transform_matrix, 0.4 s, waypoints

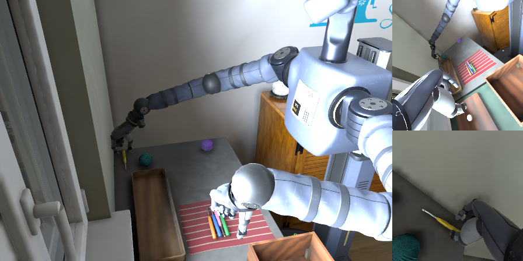R 701 -402 35, 0 0 -100, 100 3 0, 17, tips 15 25 124, 15 70 126, 7 43 74, -10 40 66, -22 39 60. L 456 338 285, 0 0 -100, 2 100 0, 28, tips 15 -17 124, 15 -76 125, 6 -44 75, -10 -40 66, -21 -39 60. Base. Camera 663 846 842, -19 -84 -50, -97 23 -1
right matrix: -0.026 1.000 -0.002 0.701 1.000 0.026 -0.002 -0.402 -0.002 -0.002 -1.000 0.035; gripper: 0.017; thumb: 0.015 0.025 0.124; index: 0.015 0.070 0.126; middle: 0.007 0.043 0.074; ring: -0.010 0.040 0.066; little: -0.022 0.039 0.060
left matrix: -1.000 0.020 0.003 0.456 0.020 1.000 0.000 0.338 -0.003 0.000 -1.000 0.285; gripper: 0.028; thumb: 0.015 -0.017 0.124; index: 0.015 -0.076 0.125; middle: 0.006 -0.044 0.075; ring: -0.010 -0.040 0.066; little: -0.021 -0.039 0.060
base: 0.000 0.000 0.000

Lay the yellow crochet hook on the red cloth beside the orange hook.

right matrix: -0.011 1.000 -0.002 0.701 1.000 0.011 -0.006 -0.402 -0.006 -0.002 -1.000 0.013; gripper: 0.018; index: 0.015 0.069 0.126; ring: -0.010 0.041 0.065; little: -0.021 0.039 0.060
left matrix: -1.000 0.020 0.006 0.456 0.020 1.000 0.001 0.338 -0.006 0.002 -1.000 0.285; thumb: 0.015 -0.016 0.125; index: 0.015 -0.076 0.126; middle: 0.006 -0.043 0.074; ring: -0.010 -0.040 0.067
